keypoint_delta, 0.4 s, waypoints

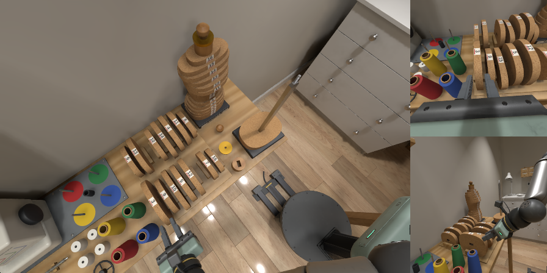R -122 629 -65, -49 59 64, 79 0 61, 25. Base. Camera 756, -2 94 34, 100 2 0

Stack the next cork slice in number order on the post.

R480522525501501500501500500
